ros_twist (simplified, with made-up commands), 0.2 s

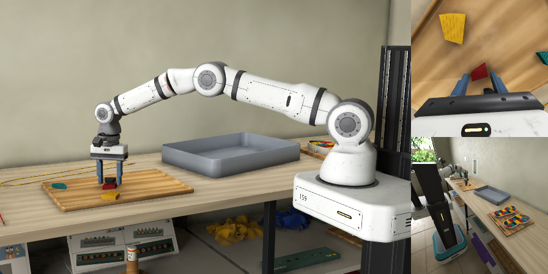R 534 -572 31, 1 0 -100, 80 -60 0, 51. Base. Camera 1048 1013 492, -47 -86 -19, -88 48 1

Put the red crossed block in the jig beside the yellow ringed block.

twist: {linear: {x: -0.001, y: 0.002, z: -0.011}, angular: {x: 0.00, y: 0.00, z: 0.00}}
gripper: {position: 0.051}
cmd_vel: {linear: {x: 0.000, y: 0.000}, angular: {z: 0.00}}
